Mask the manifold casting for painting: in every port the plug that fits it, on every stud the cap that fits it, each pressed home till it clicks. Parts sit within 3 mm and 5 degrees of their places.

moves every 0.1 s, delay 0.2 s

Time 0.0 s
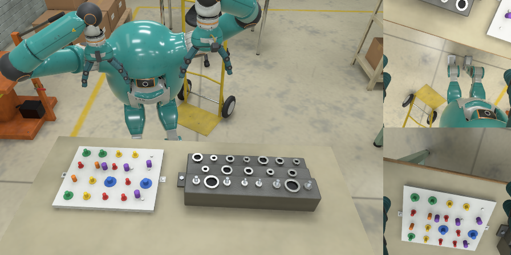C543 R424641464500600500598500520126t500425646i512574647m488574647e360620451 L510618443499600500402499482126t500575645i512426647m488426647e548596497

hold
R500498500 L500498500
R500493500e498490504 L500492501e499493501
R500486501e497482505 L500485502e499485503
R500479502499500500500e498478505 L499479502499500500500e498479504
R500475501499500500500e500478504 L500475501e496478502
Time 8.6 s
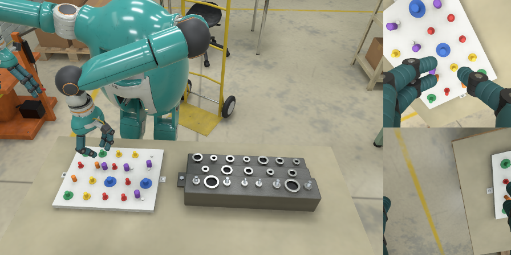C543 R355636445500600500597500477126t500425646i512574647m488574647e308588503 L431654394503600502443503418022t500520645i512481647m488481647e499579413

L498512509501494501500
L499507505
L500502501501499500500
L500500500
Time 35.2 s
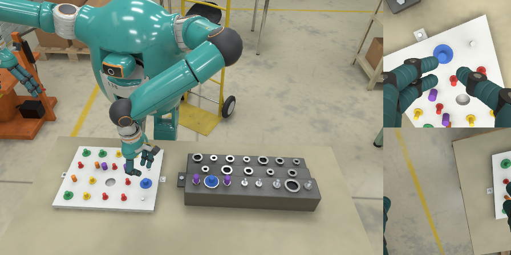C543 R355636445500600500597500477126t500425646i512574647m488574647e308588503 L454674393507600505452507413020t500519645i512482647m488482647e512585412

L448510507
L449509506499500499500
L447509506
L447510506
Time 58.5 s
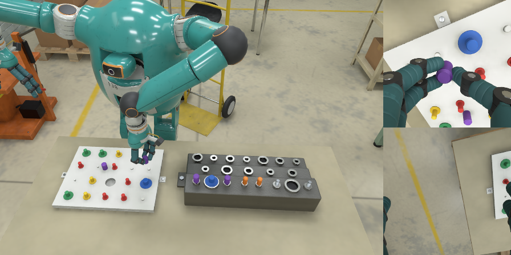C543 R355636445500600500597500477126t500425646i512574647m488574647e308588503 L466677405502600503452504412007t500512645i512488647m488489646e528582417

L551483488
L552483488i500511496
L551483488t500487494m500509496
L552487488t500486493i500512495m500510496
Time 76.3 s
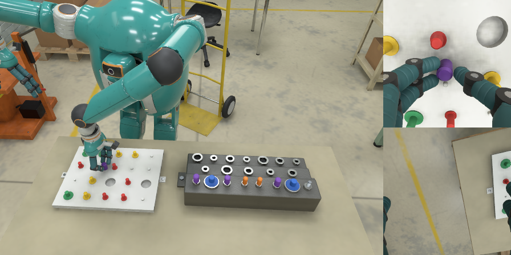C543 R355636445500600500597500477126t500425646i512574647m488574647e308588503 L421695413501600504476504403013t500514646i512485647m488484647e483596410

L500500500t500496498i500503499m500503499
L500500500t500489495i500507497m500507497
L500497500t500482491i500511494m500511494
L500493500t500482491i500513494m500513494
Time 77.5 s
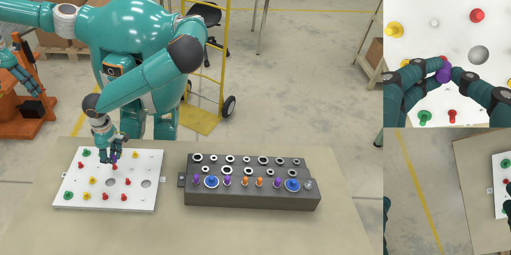C543 R355636445500600500597500477126t500425646i512574647m488574647e308588503 L438682410501600504472504404006t500511645i512488646m488488646e504584411

L551488490501502499500
L552488490501502499500
L551487490500502500500
L551487490500503500500e545494524
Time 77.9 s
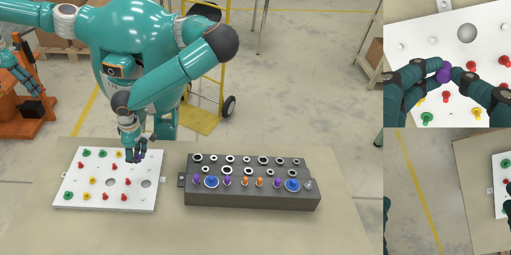C543 R355636445500600500597500477126t500425646i512574647m488574647e308588503 L460676405501600504469504405006t500511645i512488646m488488646e525581417

L551488491e542495526
L550487491500502499500e539498527
L551488491500502499500e537502528
L551488490500502499500e534502529
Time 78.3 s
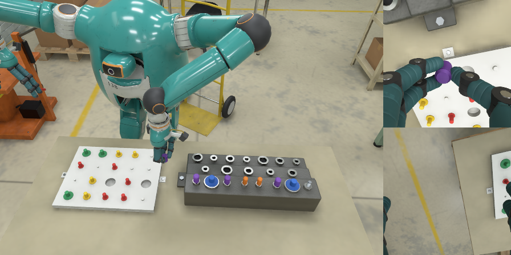C543 R355636445500600500597500477126t500425646i512574647m488574647e308588503 L482671401501600504466504406006t500511645i512488646m488488646e545579428

L552491490500502499500
L552495490500502499500
L551498490501502500500
L552499490500502500500
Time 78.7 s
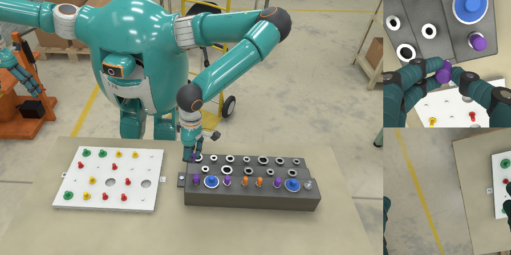C543 R355636445500600500597500477126t500425646i512574647m488574647e308588503 L505666396502600503463504407006t500511645i512488646m488488646e559582441

L553499491500502499500
L553499491500502499500
L552499490500502499500
L552499490500502499500
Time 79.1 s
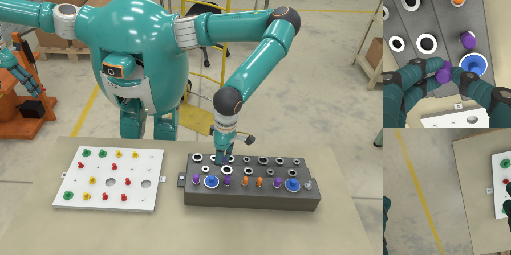C543 R355636445500600500597500477126t500425646i512574647m488574647e308588503 L528665392501600504460504408006t500511645i512488646m488488646e567585450

L551500490500502500500
L552500490500503500500
L553499490500503499500
L552499491500502499500e498499498
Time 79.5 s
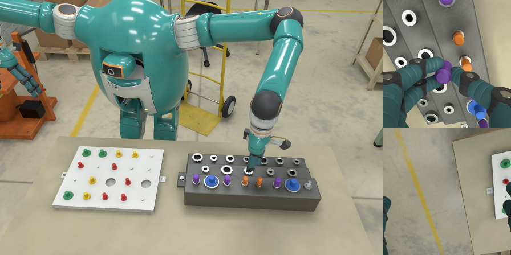C543 R355636445500600500597500477126t500425646i512574647m488574647e308588503 L550665387501600504457504410006t500511645i512488646m488488646e569587454

L551499491500502499500
L550498490499502499500
L545500492500502499500
L536500493500502500500
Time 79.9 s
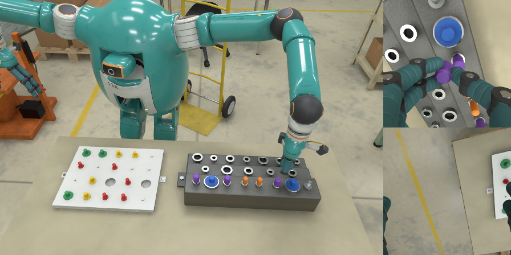C543 R355636445500600500597500477126t500425646i512574647m488574647e308588503 L573665382502600504454504411006t500511645i512488646m488488646e568588452

L519500496
L506499499500501499500t500484493i500514494m500513494
hold
hold
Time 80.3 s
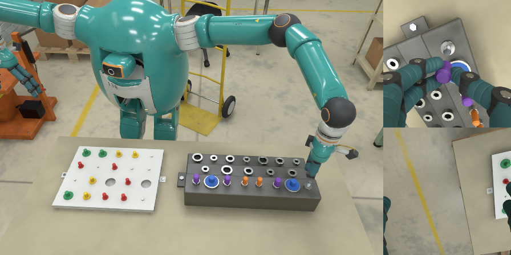C543 R355636445500600500597500477126t500425646i512574647m488574647e308588503 L586665380501600504452504412006t500511645i512488646m488488646e567589448

L503507497
L507514495
L505515496
L502512499
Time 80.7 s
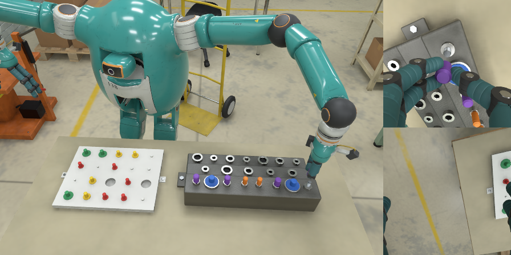C543 R355636445500600500597500477126t500425646i512574647m488574647e308588503 L587667379502600504452504413006t500511645i512488646m488488646e566590446

L500510500
L500509500
L500510500
L500512500
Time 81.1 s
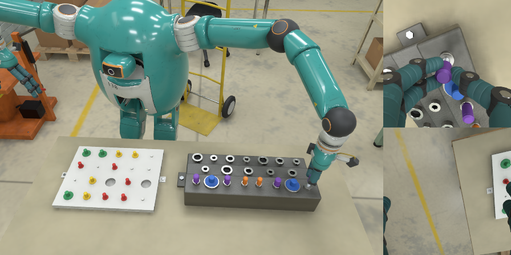C543 R355636445500600500597500477126t500425646i512574647m488574647e308588503 L588672378502600504452504413006t500511645i512488646m488488646e565592444

L499513500
L500513500
L500508500
hold
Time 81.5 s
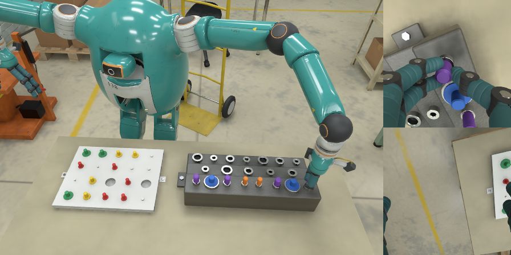C543 R355636445500600500597500477126t500425646i512574647m488574647e308588503 L588677378502600504452504412005t500511645i512488646m488488646e565594443

L500506500500500500500
hold
hold
L500502500
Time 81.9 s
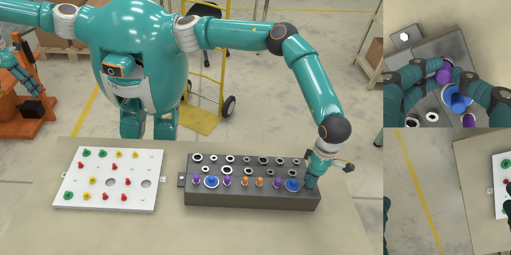C543 R355636445500600500597500477126t500425646i512574647m488574647e308588503 L588677378502600503452504412005t500510645i512488646m488488646e565594443

L500498500
L500498500
hold
hold
